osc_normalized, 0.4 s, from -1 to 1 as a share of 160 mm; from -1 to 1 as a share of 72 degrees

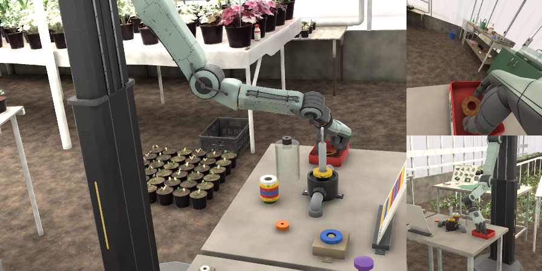R 622 226 23, -17 14 -97, 63 77 0, 35, tips 20 19 148, 20 92 150, 8 54 75, -13 52 68. Base. Camera 973 -1481 815, -41 83 -37, 91 40 -9

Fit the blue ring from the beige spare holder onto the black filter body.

[0.008, -0.012, 0.159, 0.000, 0.000, -0.003, 0.31, -0.001, -0.007, 0.000, 0.000, 0.016, 0.000, 0.000, -0.008, 0.032, 0.000, -0.007, 0.028, 0.000, 0.000, 0.000]
